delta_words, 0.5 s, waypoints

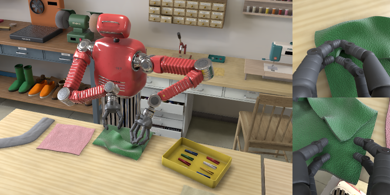R -171 1045 1515, 7 67 -74, -100 0 -9, 49, tips 18 -33 146, 18 32 147, -18 34 146, -18 -33 146. L -41 1026 1357, -42 75 -50, -77 0 64, 0, tips 19 3 147, 18 -6 148, -18 -22 144, -18 -5 143. Camera 1074, 1 49 87, 100 -2 0

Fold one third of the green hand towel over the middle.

R left 10 down 1 near 31 tipaway 0t500500500i500500500m500499500r500499500 L right 0 open 47t500529500i500474498m500488503r500544503
